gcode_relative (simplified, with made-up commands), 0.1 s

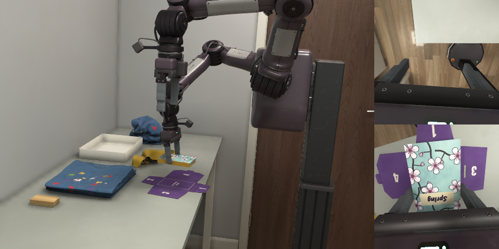R 456 -123 114, -15 2 -99, 9 100 0, 89. L 319 460 444, 0 0 -100, 0 -100 0, 110. Base. Camera -1 1551 636, 23 -95 -21, -97 -25 5

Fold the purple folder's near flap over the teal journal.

T1 G91 G1 X0.6 Y0.9 Z-0.2 A0.0 B0.0 C0.0 S79.6
T2 G91 G1 X0.9 Y1.2 Z-0.7
M100 (base) 0.6 0.6 0.1
